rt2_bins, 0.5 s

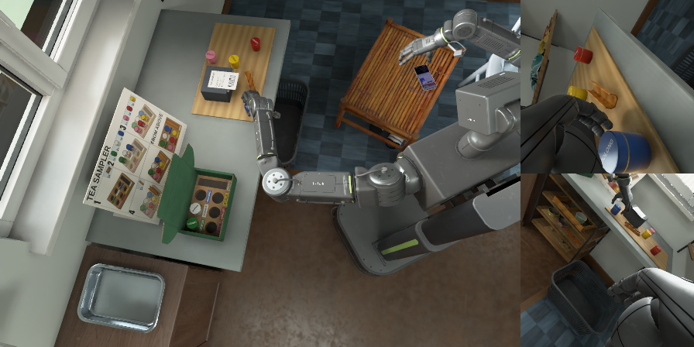R 453 -196 945, 0 0 -100, 45 89 0, 81, tips 13 -10 103, 18 89 104, 3 90 105, -11 90 102, -24 88 86. L 622 417 867, 18 38 -91, -90 43 0, 56, tips 13 -5 105, 20 -74 105, 5 -73 105, -8 -34 55, -18 -33 50. Base. Camera -49 549 2095, 31 -4 -95, -42 -90 -10

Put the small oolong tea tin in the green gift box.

0 128 128 128 128 128 128 0 128 128 128 128 128 128 128 128 128 128 128 128 128 128 128 128 128 128 128 128 128 146 128 118 128 128 138 128 128 138 128 128 128 128 128 128 128 128 128 128
